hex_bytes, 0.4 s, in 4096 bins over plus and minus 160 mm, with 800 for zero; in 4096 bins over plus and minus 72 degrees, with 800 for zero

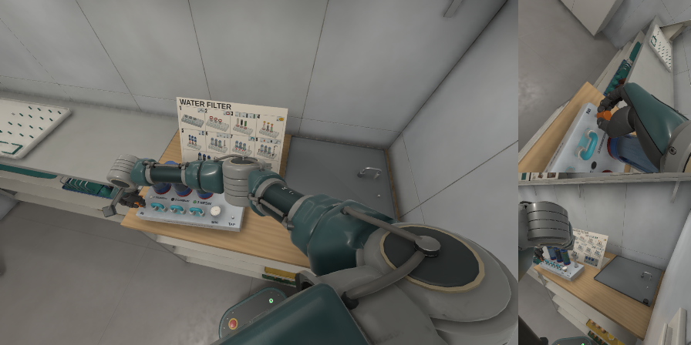R -416 646 307, 16 99 4, -98 16 14, 10, tips 14 35 123, 24 57 124, 6 64 125, -10 43 56, -22 42 51. Base. Head -27 56. Camera 739, 0 83 56, 100 0 0

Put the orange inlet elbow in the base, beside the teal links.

8148018678177FC801FFF800800800800800800800800800800800800800800800800800800800800
